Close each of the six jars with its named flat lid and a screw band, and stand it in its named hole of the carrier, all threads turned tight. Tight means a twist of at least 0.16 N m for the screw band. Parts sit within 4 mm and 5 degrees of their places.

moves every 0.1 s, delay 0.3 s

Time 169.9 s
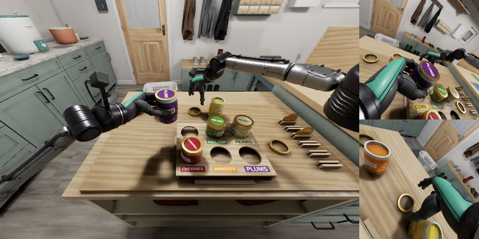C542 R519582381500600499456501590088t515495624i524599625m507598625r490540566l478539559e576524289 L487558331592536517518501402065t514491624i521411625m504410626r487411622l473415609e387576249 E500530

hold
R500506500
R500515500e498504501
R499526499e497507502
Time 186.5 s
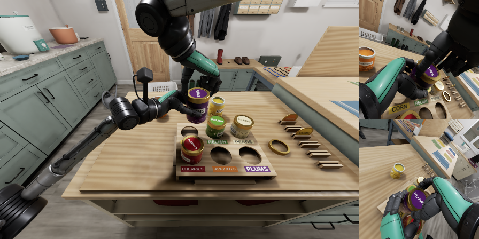C542 R512548331501600503597498524066t513506624i524586625m507587625r490543556l478542551e559488277 L512557331593536499499501400065t515491625i520411625m504410626r487411622l472415609e404581265 E500530

hold
Rt511517500i497493500 Lt507468494i500518499r499504500
hold
hold
R500498499
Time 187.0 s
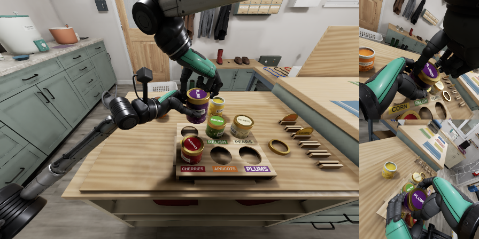C542 R512548331502600503600498509066t511506624i526585625m507588625r490543556l478542551e554490279 L512557330593536498498501400065t513491624i520411625m505410626r488411622l472415609e403581265 E500530

Rt511516499i497491499m499491499
hold
hold
hold
R500498499500496500500t509519499i496490500m499491499e500496497 Lt507468494
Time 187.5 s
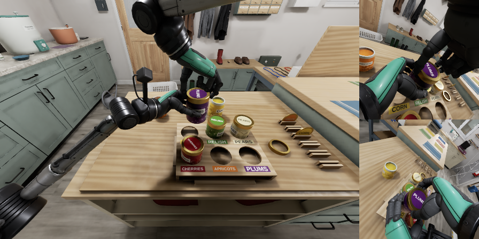C542 R512548331502600503600498510066t513506624i525586625m506588625r490543556l478542551e554490279 L512557331593536498498501400065t514491624i521411625m505410626r487411622l472415609e403580265 E500530

R499498499500490500500t509522499i496489500m499489499
R499498499500485499500t508522498
R499498499500481499500t505522498i497487499
R500499499500479499500t501521498i498487499m501489499
R500499499500479499500t497521498
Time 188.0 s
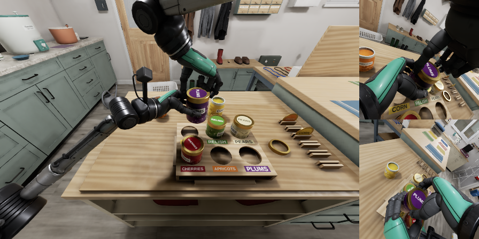C542 R512547331502600502598498517065t517507624i524586625m505587625r490543556l478542551e555488278 L512557330593536498498501400065t515491624i521411625m505410626r487411622l472415609e403580265 E500530

R499499499500481499500t493521498 Lt501468494m500509499r501503500
R499498499501485499500t492521498i500487499m502491498e510495494
R499498499501491500500
R500498499500497500500
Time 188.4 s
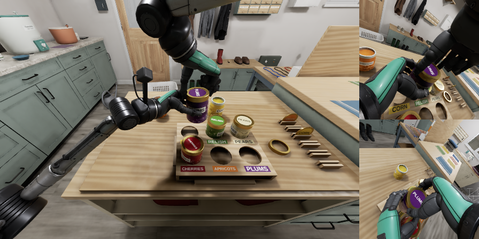C542 R512547331503600503590497544064t524507624i522587625m504586625r490543556l478542551e561487276 L512557331593536500499501400065t518491624i520410625m504410625r486412622l472415609e403581265 E500530

R500499499
hold
Rt497516499i499491500m500492499
Rt499505500i500497500m500497500
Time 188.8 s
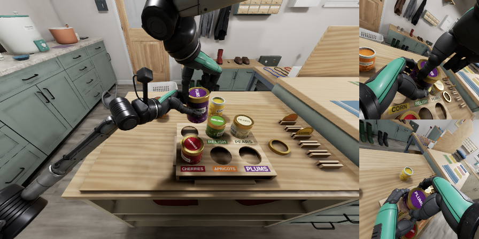C542 R512547331502600503582496557065t517507624i524586625m506587625r490543556l478542551e564486275 L512557331593536500499501400065t516491624i521411625m504410625r487412622l472415609e404581265 E500530

Rt500499500i500501500m500501500
R500499499501501500500t500499500i500501500m500501500 Lt501468494
R500499499501500500500t500498500i500502500m500502500
R500499498500494500500t500498500i500502500m500502500
R500499498500485499500t500494500i499505500m500505500r500499501l500499501
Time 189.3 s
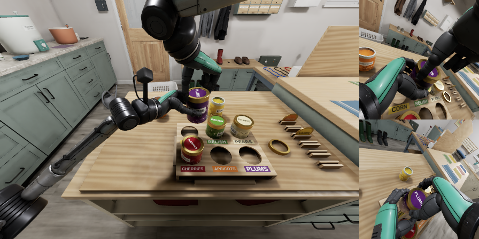C542 R512547331502600503582496557067t517506624i524587625m506588625r490543556l478542551e564486275 L512557331593536500499501400065t516491624i521411625m504410625r487412622l472415609e404581265 E500530

R500499498500472499500t499493500i499507500m500506500r500499502l500500503
R500499498500463499500t498495500i500505500m500504500r500498506l500499504e535502490
R501498499500457499500r500499504l501497504
R501498499500454499500l501498505
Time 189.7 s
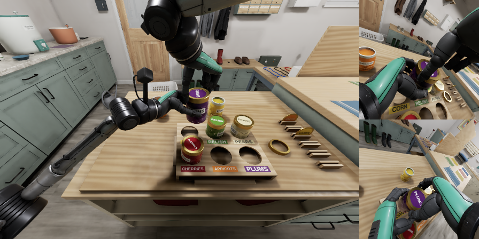C542 R512547331502600503577496564073t517503624i524591625m506592625r490543556l478542551e566486274 L512558331593536500499501400065t515491624i520411625m504410625r487412622l472415609e404581265 E500530

R501499498500453498500r500498503l500500503e545518489
R501500499500454498500r500498503l500501503
R501500499500455498500r500499503l500500502e536523491
R501500499500458499500r500500502
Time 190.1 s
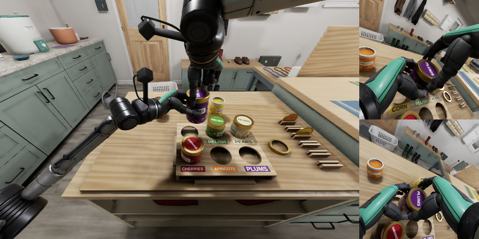C542 R512547331501600504528496596083t516498624i524596625m506595625r490541561l478539556e582489270 L512558331593536499499501400065t515491624i520411625m504410625r487412622l472415609e404581265 E500530

R501499500500467499500
R501500500500477499500r500501501
R500500500500488500500r500501501l501500500
Rr500501501
